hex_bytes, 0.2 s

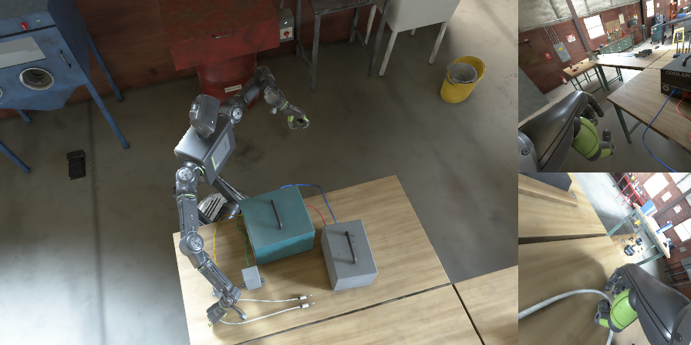R -319 2044 386, -10 99 9, -76 -1 -65, 9, tips 17 30 106, 18 64 107, 6 43 74, -10 40 66, -22 39 60. L 110 1703 1252, 20 91 -37, -96 26 12, 15, tips 17 -26 107, 17 -68 108, 6 -43 75, -10 -40 67, -21 -39 59. Base. Camera 2040, -5 86 51, 100 6 0

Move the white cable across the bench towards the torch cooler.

800800800800800800EFF80080C8008027EF7FF800800800800800800800800800800800800800800800D7F800800800800800800800800800800800800800800800800800800
